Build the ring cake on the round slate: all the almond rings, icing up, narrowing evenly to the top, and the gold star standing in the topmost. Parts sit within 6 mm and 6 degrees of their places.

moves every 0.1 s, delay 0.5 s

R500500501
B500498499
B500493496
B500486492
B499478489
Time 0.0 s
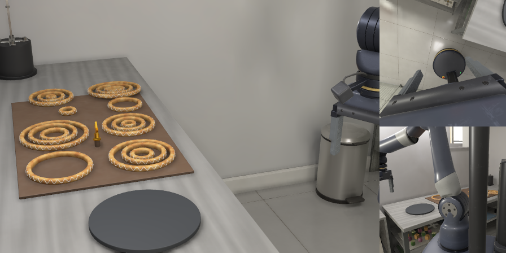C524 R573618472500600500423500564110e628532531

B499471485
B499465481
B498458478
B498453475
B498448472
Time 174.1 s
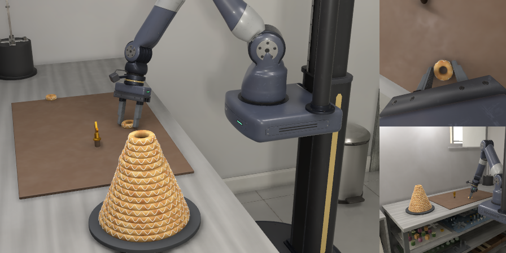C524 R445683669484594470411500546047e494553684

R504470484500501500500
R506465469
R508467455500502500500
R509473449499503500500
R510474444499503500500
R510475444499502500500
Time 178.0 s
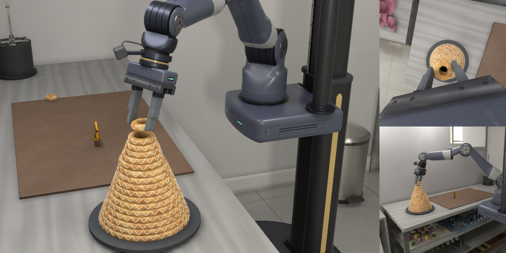C524 R468626531477594475426500567047e523561620

R500511499
R500508500
R500504501500500500512
hold
R501500502
hold
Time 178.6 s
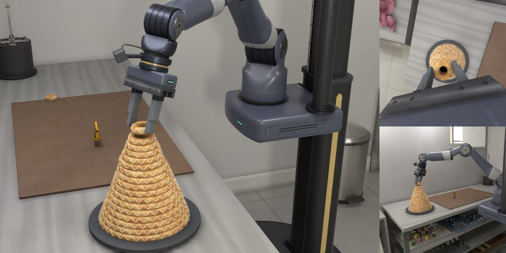C524 R468628531477594475426500567047e522562620

hold
hold
R500489501
R499479504499500500493
R491476520499502500500
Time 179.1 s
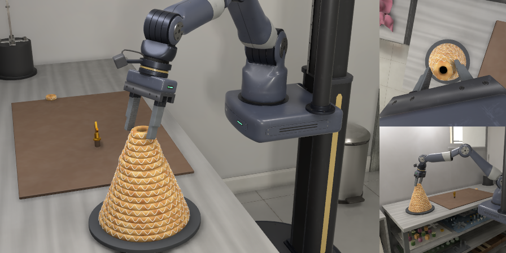C524 R468630531477594475426500567059e522562620

R482479537499503500500
R476489550499504501500
R474501556500504501500
R473509559500505501500
R472511559499506501500
R473512558499506501500
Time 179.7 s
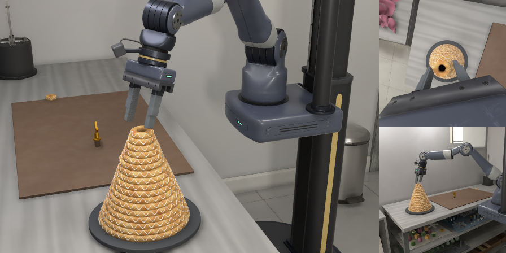C524 R465622537476594474427500569052e522556626

R473513558500506501500
R472514559500507501500
R472513558499507501500
R473514558499507501500
R473513557500507502500
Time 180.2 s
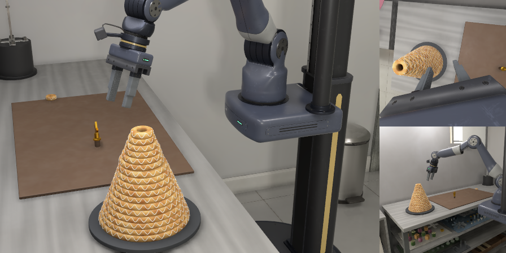C524 R452624564473593475433500574052e521546641

R473513557500507502500
R473514557499508501500
R472514558499508501500
R472513557500508502500
R473514558500508502500
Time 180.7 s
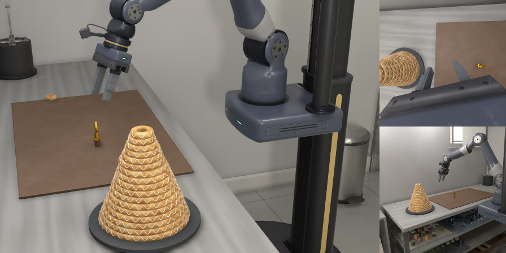C524 R435633599468592477444501583052e516542656

R473514559500508502500
R472514559500508502500
R472513559500508502500
R472514558499508502500
R473514557500508502500
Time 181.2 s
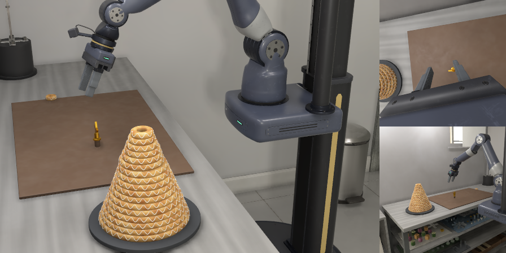C524 R421640627463591481455501589052e511543664

R473513557500508502500
R473513557500507502500
R473513557500507502500
R473513557500507502500
R473514557500506502500
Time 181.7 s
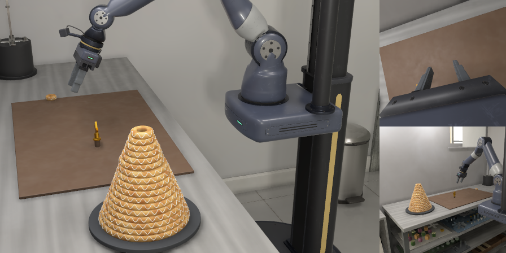C524 R404649662457589486470501595052e498550677

R473514558500506502500
R473514558500506502500
R473513556500505501500
R473516556500505501500
R475518552501504502500
